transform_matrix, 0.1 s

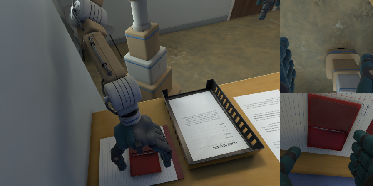R 499 -709 73, 19 -17 -97, 62 79 -2, 118, tips 0 -74 180, 43 70 183, 14 70 183, -14 70 183, -43 70 183. L 653 241 223, 0 0 -100, 0 -100 0, 156, tips 0 97 180, 43 -93 183, 14 -93 183, -14 -93 183, -43 -93 183. Camera 661 -820 598, -48 48 -73, 80 58 -14
right matrix: -0.761 0.619 0.195 0.499 0.595 0.785 -0.173 -0.709 -0.260 -0.016 -0.965 0.073; gripper: 0.118; thumb: 0.000 -0.074 0.180; index: 0.043 0.070 0.183; middle: 0.014 0.070 0.183; ring: -0.014 0.070 0.183; little: -0.043 0.070 0.183
left matrix: 1.000 0.000 -0.002 0.653 0.000 -1.000 0.002 0.241 -0.002 -0.002 -1.000 0.223; gripper: 0.156; thumb: 0.000 0.097 0.180; index: 0.043 -0.093 0.183; middle: 0.014 -0.093 0.183; ring: -0.014 -0.093 0.183; little: -0.043 -0.093 0.183

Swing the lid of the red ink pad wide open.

right matrix: -0.761 0.619 0.195 0.499 0.595 0.785 -0.174 -0.707 -0.260 -0.016 -0.965 0.088; gripper: 0.131; thumb: 0.000 -0.082 0.180; index: 0.043 0.078 0.183; middle: 0.014 0.078 0.183; ring: -0.014 0.078 0.183; little: -0.043 0.078 0.183
left matrix: 1.000 0.000 -0.002 0.654 0.000 -1.000 0.001 0.241 -0.002 -0.001 -1.000 0.223
